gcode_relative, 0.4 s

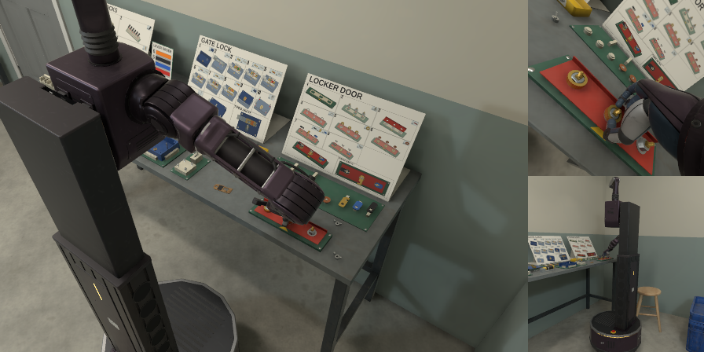R 331 -304 823, 0 0 -100, 99 11 0, 14, tips 14 21 91, 15 57 92, 6 38 53, -9 36 47, -18 35 42. Base. Camera -409 -734 1803, 59 42 -68, 58 -81 0

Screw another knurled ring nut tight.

G91 G1 X0.9 Y1.9 Z0.6 A0.0 B-0.2 C41.2 S18.1
M100 (thumb) 0.1 -2.1 0.1
M100 (index) 0.0 2.1 0.2
